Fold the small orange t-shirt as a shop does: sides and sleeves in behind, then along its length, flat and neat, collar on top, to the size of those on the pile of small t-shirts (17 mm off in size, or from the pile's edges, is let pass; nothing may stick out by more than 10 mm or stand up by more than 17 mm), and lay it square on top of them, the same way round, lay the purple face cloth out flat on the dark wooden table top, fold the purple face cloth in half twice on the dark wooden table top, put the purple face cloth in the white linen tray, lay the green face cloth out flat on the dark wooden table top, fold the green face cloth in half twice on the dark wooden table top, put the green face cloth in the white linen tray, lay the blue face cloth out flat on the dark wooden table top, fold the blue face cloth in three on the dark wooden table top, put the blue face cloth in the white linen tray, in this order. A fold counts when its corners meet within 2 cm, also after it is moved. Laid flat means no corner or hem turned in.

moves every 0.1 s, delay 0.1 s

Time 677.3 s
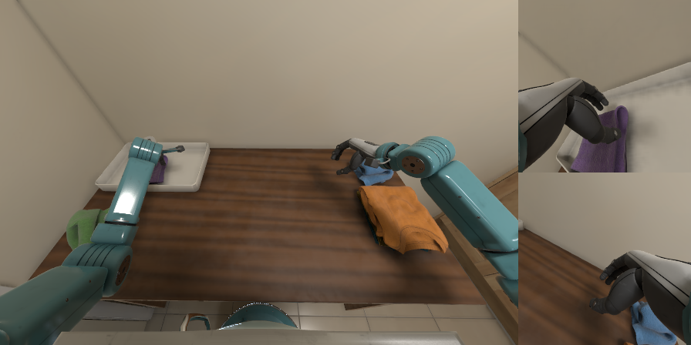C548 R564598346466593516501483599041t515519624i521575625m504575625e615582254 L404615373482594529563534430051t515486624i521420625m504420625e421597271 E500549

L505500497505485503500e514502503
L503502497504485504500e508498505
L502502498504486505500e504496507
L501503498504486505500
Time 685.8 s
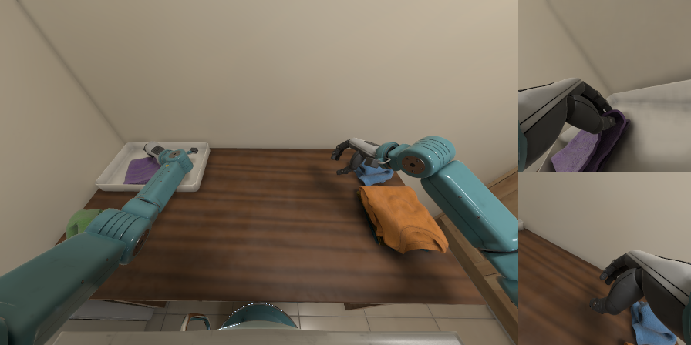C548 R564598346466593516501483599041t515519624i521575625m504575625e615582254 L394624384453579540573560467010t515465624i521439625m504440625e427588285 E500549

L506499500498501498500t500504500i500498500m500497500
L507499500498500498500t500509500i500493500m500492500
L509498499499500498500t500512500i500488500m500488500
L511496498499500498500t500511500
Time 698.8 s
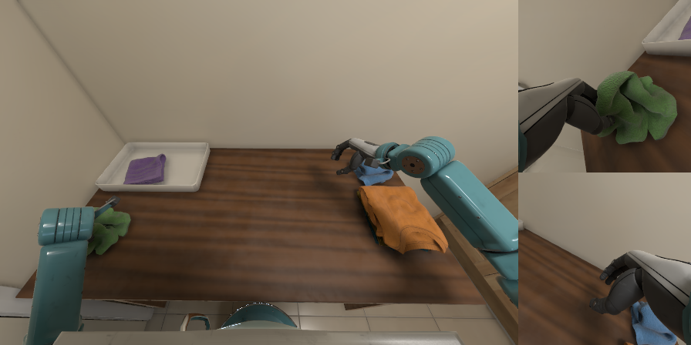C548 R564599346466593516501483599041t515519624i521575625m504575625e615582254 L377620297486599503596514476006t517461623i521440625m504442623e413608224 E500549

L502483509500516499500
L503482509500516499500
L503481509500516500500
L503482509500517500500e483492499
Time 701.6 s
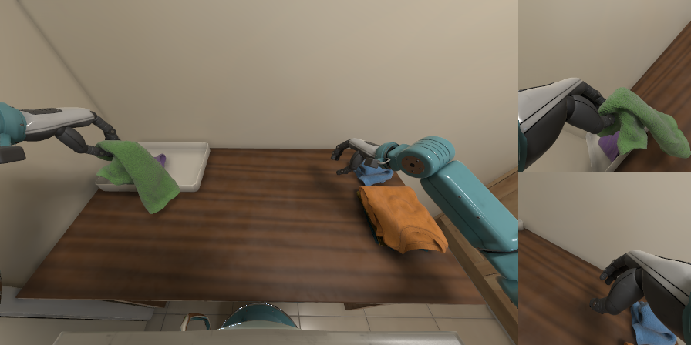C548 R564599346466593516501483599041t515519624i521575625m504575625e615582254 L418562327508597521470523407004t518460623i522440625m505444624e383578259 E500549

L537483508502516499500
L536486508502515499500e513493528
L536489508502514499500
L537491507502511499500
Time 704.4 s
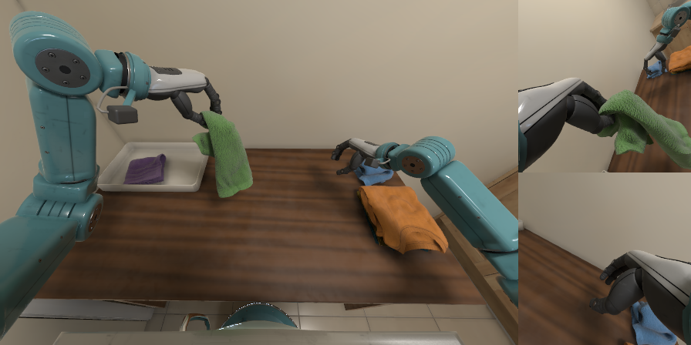C548 R564598346466593516501483599041t515519624i521575625m504575625e615582254 L473551336524594524433534434003t518460623i522440625m505444624e409572289 E500549

R497498498502497499500t500495500i500505500m500505500
R493496497503494499500t500490500i500511500m500510500
R489494495505491498500
R486492493507488497500
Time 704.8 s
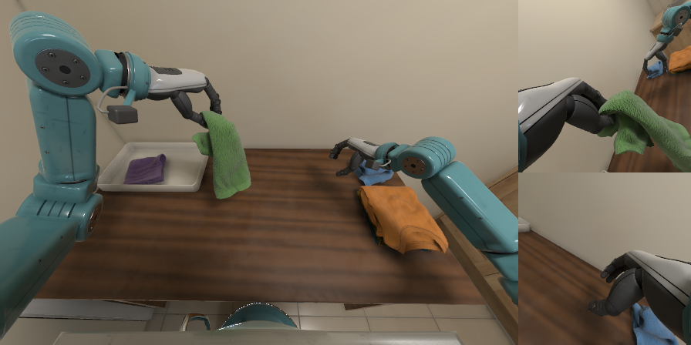C548 R562597345466592517495480598055t515512624i521582625m504582625e615582253 L473551336524594524433534434003t518460623i522440625m505444624e409572289 E500549

R485492492508487496500
R484492492508487497500
R484493493507487497500
R484493493507486497500
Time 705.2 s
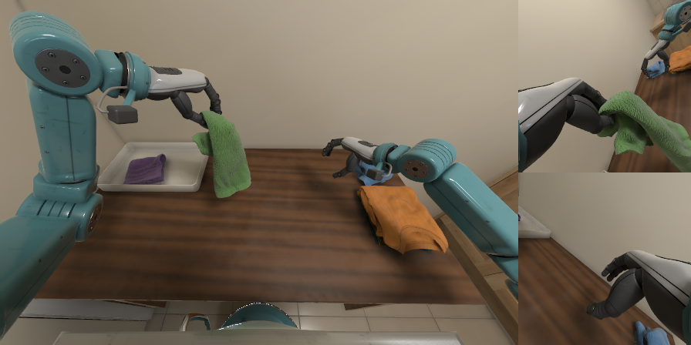C548 R555594342467592522474469591061t515509624i521585625m504585625e617580252 L473551336524594524433534434003t518460623i522440625m505444624e409572289 E500549

R483493493508486497500
R483495493508487497500
R483497493507487497500
R483497493507487497500
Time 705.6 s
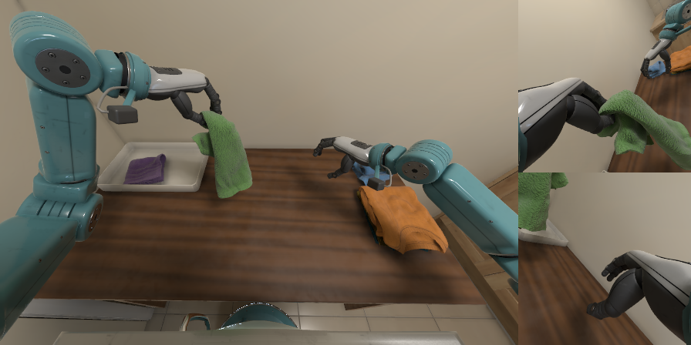C548 R549592339467591525457462582061t515509624i521585625m504585625e617579253 L473551336524594524433534434003t518460623i522440625m505444624e409572289 E500549

R483498493507487499500
R483499493507486501500
R483501494507486503500
R483501494506487505500
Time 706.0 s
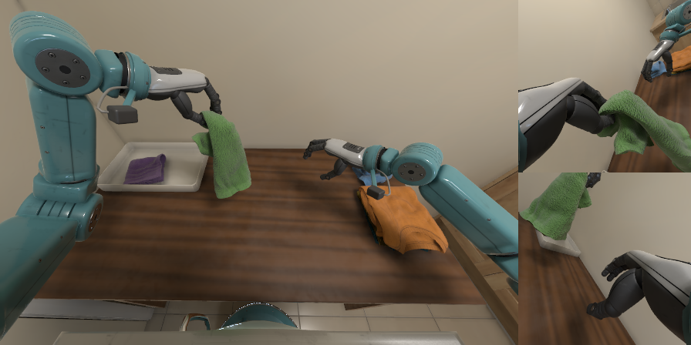C548 R541591336462588528441453566061t515509624i521585625m504585625e617579254 L473551336524594524433534434003t518460623i522440625m505444624e409572289 E500549

R482501494505487506500
R482501494506486506500
R482501495506487506500
R482501494506487506500
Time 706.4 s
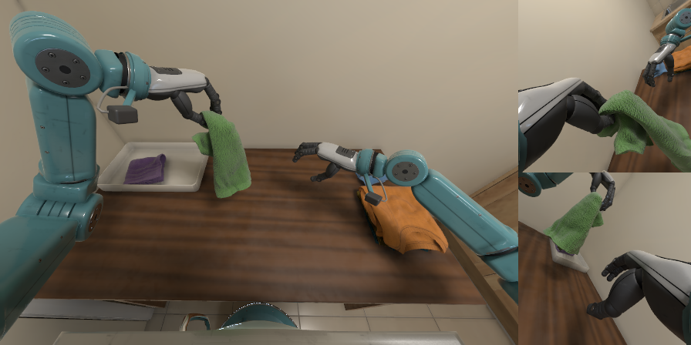C548 R534591334451583527435444551061t515509624i521585625m504585625e616581254 L473551336524594524433534434003t518460623i522440625m505444624e409572289 E500549

R482501494506486506500
R481501495506486506500
R480501495506487506500
R481501495506487505500
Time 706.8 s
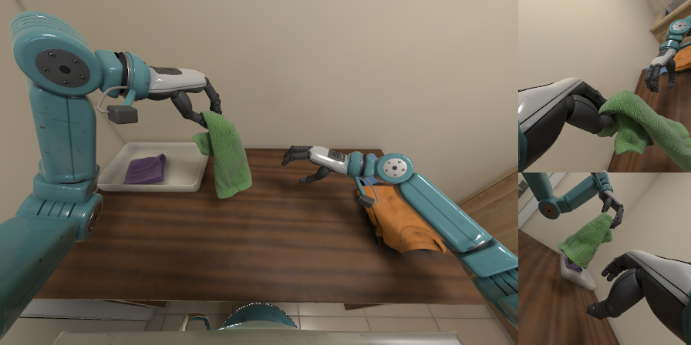C548 R524591332438575523432434531061t515509624i521585625m504585625e608587257 L473551336524594524433534434003t518460623i522440625m505444624e409572289 E500549

R485500496505489504500
R489500498504492503500
R494500499502496502500
hold
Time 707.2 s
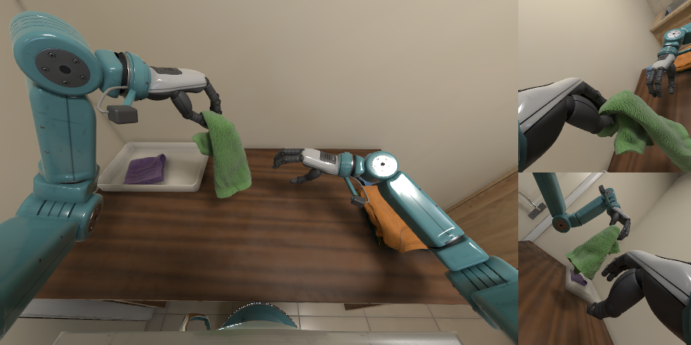C548 R519591330432571519432430519061t515509624i521585625m504585625e603590259 L473551336524594524433534434003t518460623i522440625m505444624e409572289 E500549

hold
hold
B497500500
B489500500
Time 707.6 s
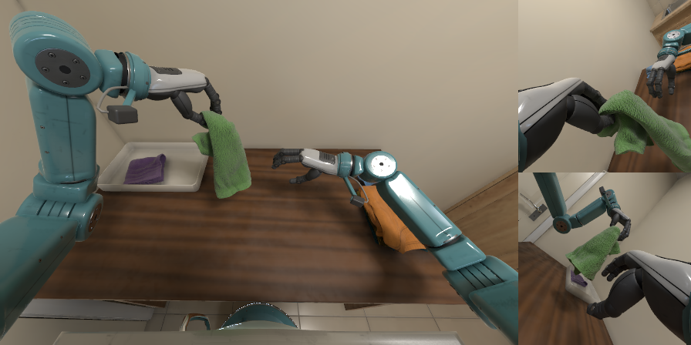C548 R519591330432571519432429519061t515509624i521585625m504585625e603591259 L473551336524594524433534434003t518460623i522440625m505444624e409572289 E500549

B478500500
B466500500
B455500500
B447500500
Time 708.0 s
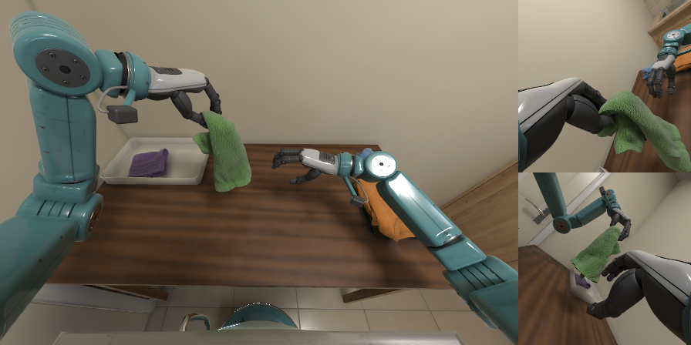C548 R519591330432571519432429519061t515509624i521585625m504585625e603591259 L473551336524594524433534434003t518460623i522440625m505444624e409572289 E500549

B441500499
B437500499
B435499500
B436499500
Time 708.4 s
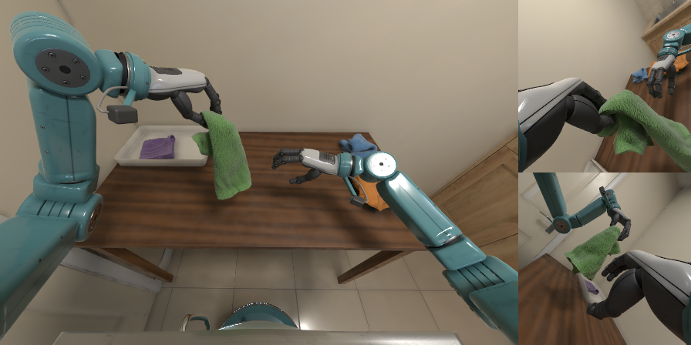C548 R519591330432571519432429519061t515509624i521585625m504585625e603591260 L473551336524594524433534434003t518460623i522440625m505444624e409572289 E500549

B439500500
L500500501 B444500500
B451500500
B459500500
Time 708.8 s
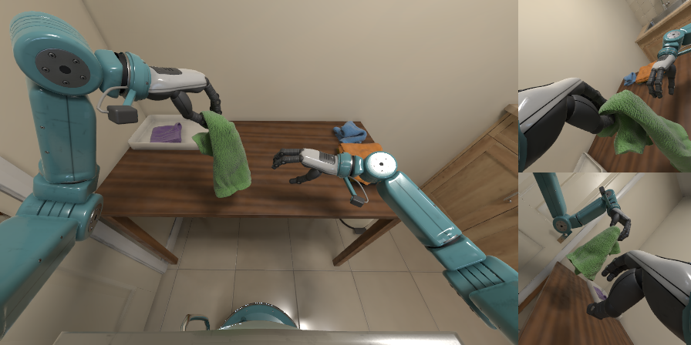C548 R519591330432571519432429519061t515509624i521585625m504585625e603591260 L473551336524594524433534434003t518460623i522440625m505444624e409573290 E500549

B469500500
B481500500
hold
hold
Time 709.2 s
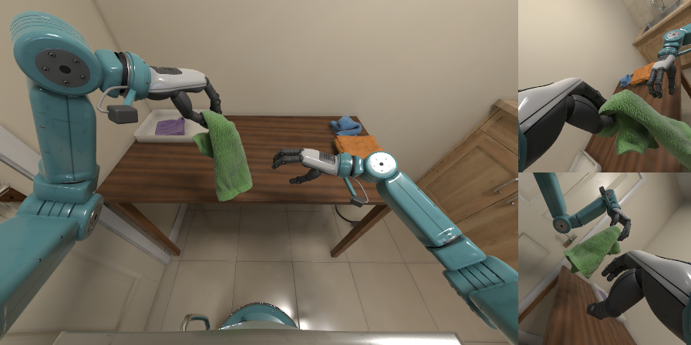C548 R519591331432571519432429519061t515509624i521585625m504585625e603591260 L473551336524594524433534434003t518460623i522440625m505444624e409573290 E500549

hold
hold
hold
hold
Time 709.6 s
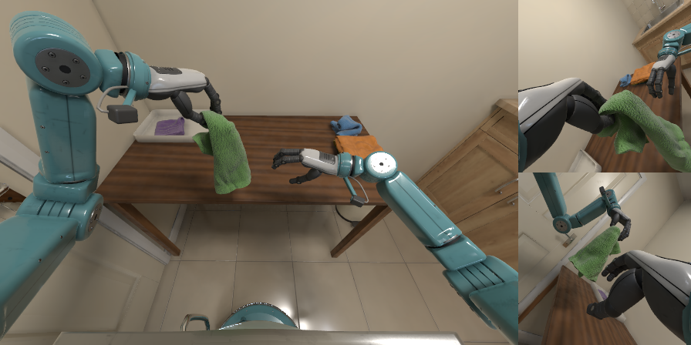C548 R519591330432571519432429519061t515509624i521585625m504585625e603591260 L473551336524594524433534434003t518460623i522440625m505444624e409572289 E500549

hold
hold
hold
hold
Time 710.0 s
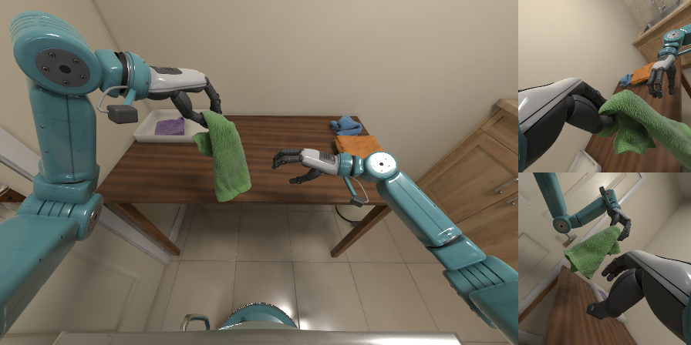C548 R519591330432571519432429519061t515509624i521585625m504585625e603591260 L473551336524594524433534434003t518460623i522440625m505444624e409572289 E500549

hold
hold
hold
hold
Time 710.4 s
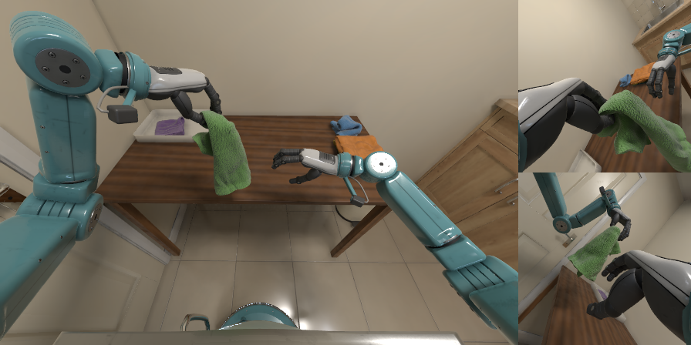C548 R519591330432571519432429519061t515509624i521585625m504585625e603591260 L473551336524594524433534434003t518460623i522440625m505444624e409572289 E500549

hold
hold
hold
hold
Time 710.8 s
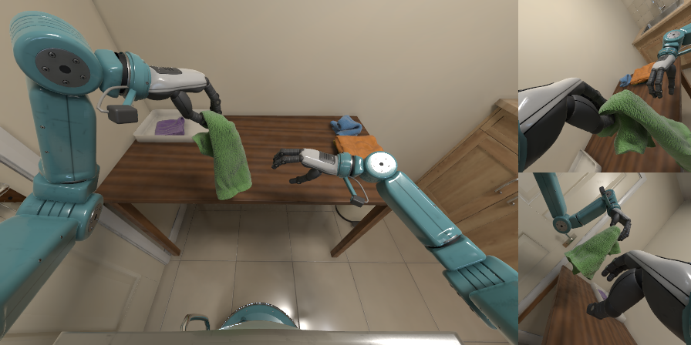C548 R519591330432571519432429519061t515509624i521585625m504585625e603591260 L473551336524594524433534434003t518460623i522440625m505444624e409572289 E500549

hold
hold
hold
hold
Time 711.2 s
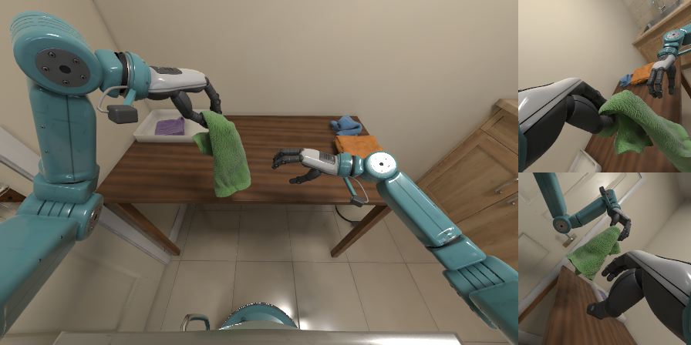C548 R519591330432571519432429519061t515509624i521585625m504585625e603591260 L473551336524594524433534434003t518460623i522440625m505444624e409572289 E500549

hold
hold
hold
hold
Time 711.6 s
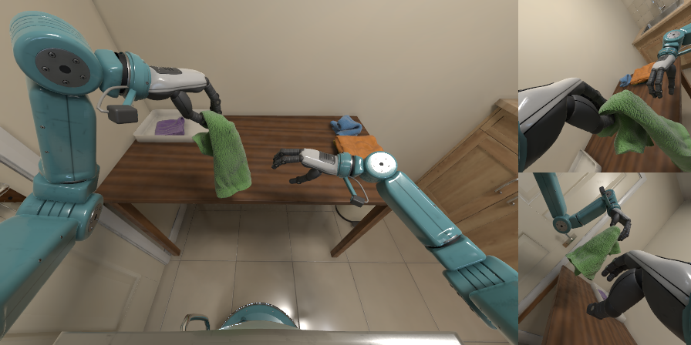C548 R519591330432571519432429519061t515509624i521585625m504585625e603591260 L473551336524594524433534434003t518460623i522440625m505444624e409572289 E500549

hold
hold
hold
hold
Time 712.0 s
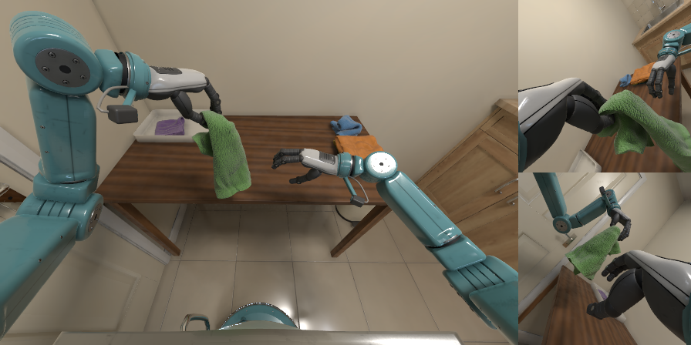C548 R519591330432571519432429519061t515509624i521585625m504585625e603591260 L473551336524594524433534434003t518460623i522440625m505444624e409572289 E500549

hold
R500500500497501501500 L500500500500502500500
R501501500494502502500 L501499500500503500500
R501502501490504504500 L501498501500505500500
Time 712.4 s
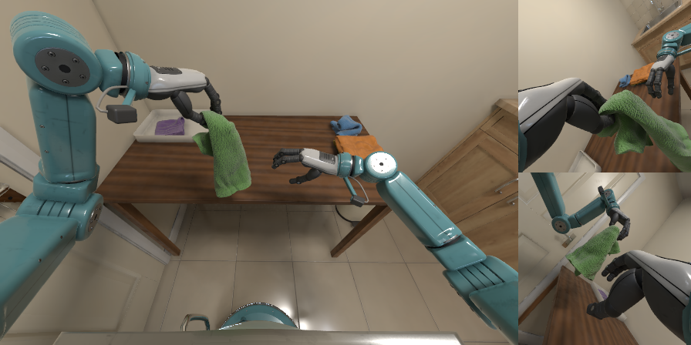C548 R519591330431571518433429521061t515509624i521585625m504585625e603591259 L473551336524594523432534435003t518460623i522440625m505444624e409572289 E500549

R501502501487505505500 L502498501500507500500
R501502501486505506500 L502498500500507500500
R501502501486505506500 L501498500500507500500
R501503501486505506500 L501498501500507499500
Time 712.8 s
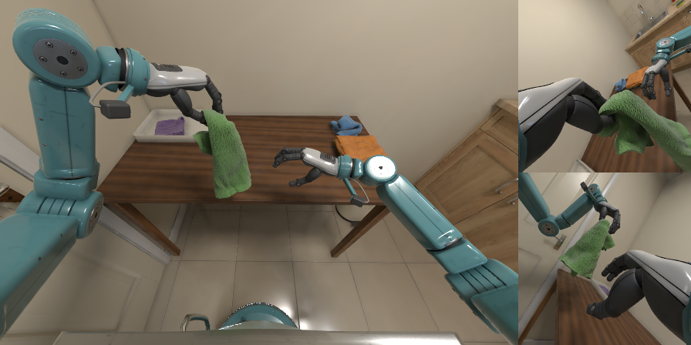C548 R519592330426567509441430541061t515509624i521585625m504585625e603591258 L474550336526594521425534443003t518460623i522441625m505444624e409571290 E500549

R501503501485506505500 L502498501500508499500
R501503501486506505500 L503497500500508500500
R501502501486505506500 L503497500500507500500
R501503501486505506500 L502497501500507500500
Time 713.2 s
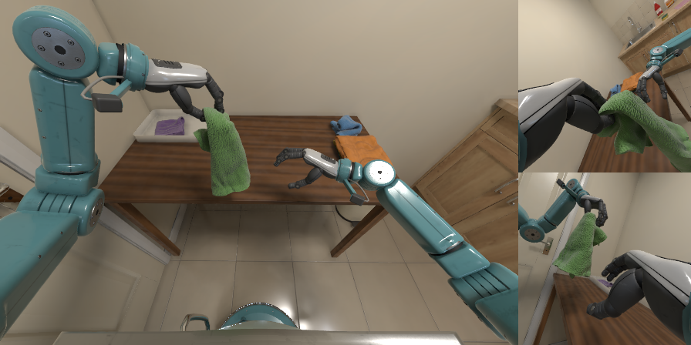C548 R520593331421562501451436559061t515509624i521585625m504585625e604592256 L475549336529594518420534451003t518460623i522441625m505444624e410570291 E500549

R501503501486505505500 L502497501500507500500
R501503500486505505500 L502497501500507500500
R501503500486506506500 L503497500500508500500
R501503501486506506500 L503497500500508500500
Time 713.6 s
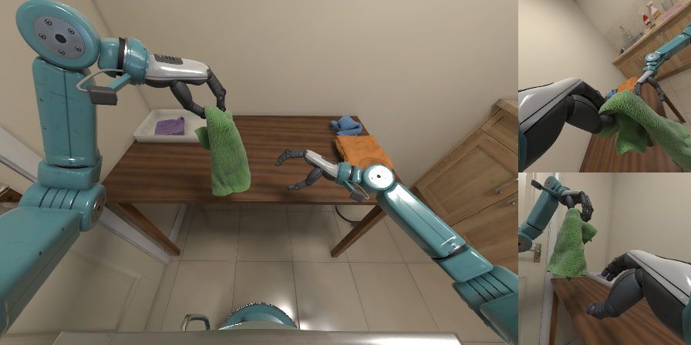C548 R520594331416555496461446575061t515509624i521585625m504585625e605591254 L476548336531594515415534460003t518460623i522441625m505444624e411569292 E500549

R501503501486505505500 L502497500500507500500
R501504501486505505500e507495499 L502497501500507500500
R500504500486505506500 L503496501500507500500
R500503501485505506500 L503496501500507500500
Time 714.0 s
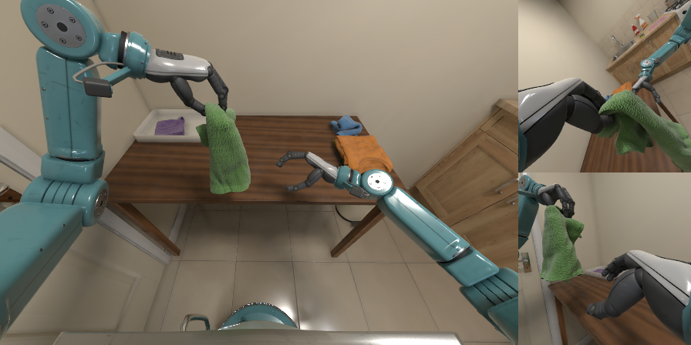C548 R520595331412546492471460587061t515509624i521585625m504585625e607590254 L477546336532594511411534469003t518460623i522441625m505444624e413567294 E500549

R501503501485505505500 L503497500500508500500
R501503501486506505500 L503497500500508500500
R500503500487506506500 L503497500500507500500
R500504500488504508500 L503496500500508500500
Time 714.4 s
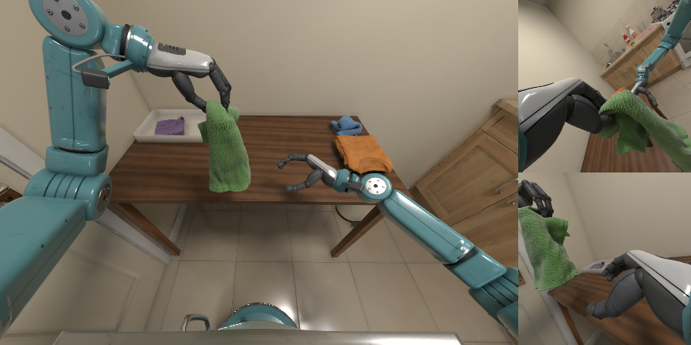C548 R520596331407537490481477595061t515509624i521585625m504585625e609588253 L479545336533594508408534479003t518460623i522441625m505444624e415565296 E500549

R500505500490503511500 L503496501500510500500
R500505501493503513500 L503496501500512500500
R499505501494503514500 L503496501500512500500t499486495
R498505501495502515500 L504495501500512500500
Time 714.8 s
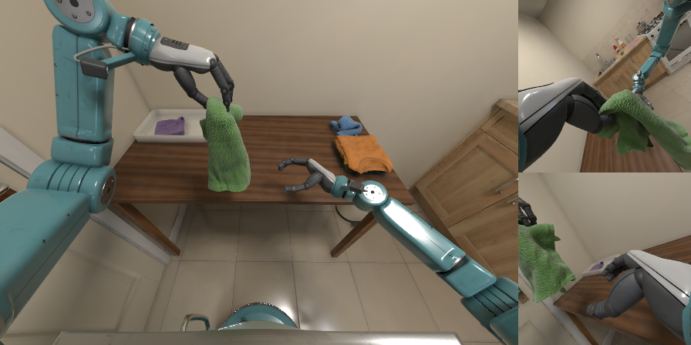C548 R520597331402518491488486598061t515509624i521585625m504585625e604595249 L480543336534594503406534493003t518460623i522441625m505444624e418561298 E500549

R498506501495502515500 L504495501500513500500m500503499e506487506
R498506501495503515500 L504495500500513500500t499486495e502484505
R497505502495503515500 L503495500500512500500e503484505
R496505502495503516500 L504495501500512500500e504483505
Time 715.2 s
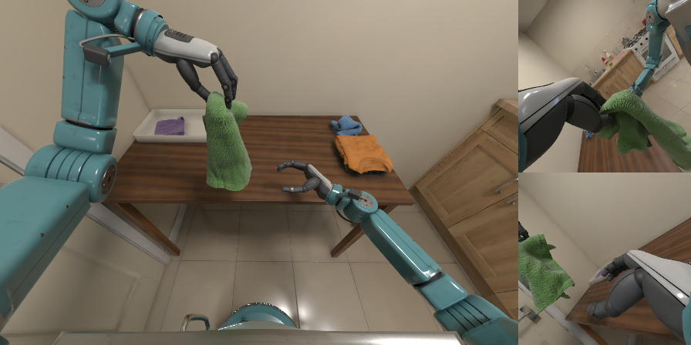C548 R519598332400499494494490599061t515509624i521585625m504585625e596601245 L482542336534594497406534508002t518459623i522441625m505444624e420557300 E500549

R496506502495502516500 L505495501500513500500t499485494i499514495e504482505
R495506502495502515500 L504495501500513500500e504480505
R495505502495502514500 L504494500500512500500m500503499e505480504
R496504501496502512500 L504495500500509500500e505483503
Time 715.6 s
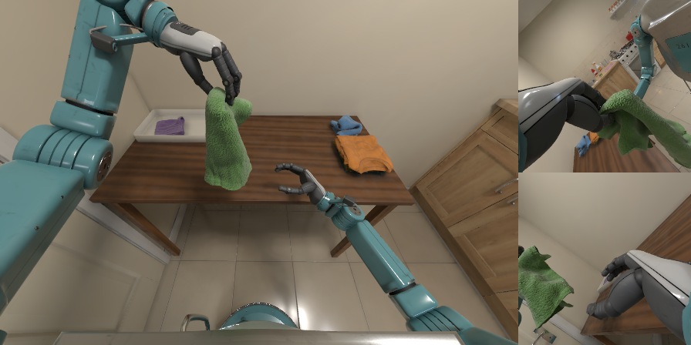C548 R517600333403476498498496600061t515509624i521585625m504585625e584607241 L483539336533594491409534525002t519459623i522441626m505444624e422549302 E500549

R497503501497502509500 L503496500500507500500e504488502
R498502501498501505500 L501498501500504500500m500503498
hold
hold
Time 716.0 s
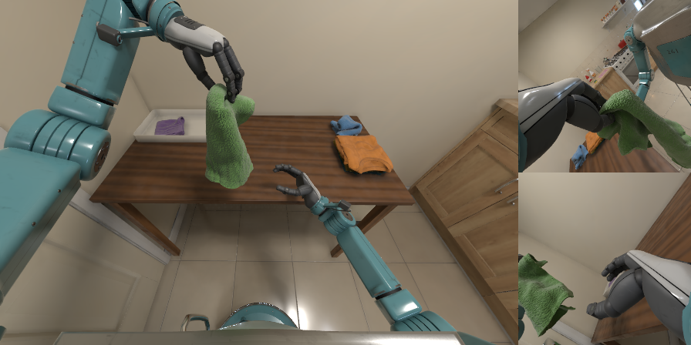C548 R516600333406465501501500600061t515509624i521585625m504585625e577610240 L484538336532594488412534533002t519459623i522441626m504445624e424544303 E500549

Lm500503499
hold
hold
hold
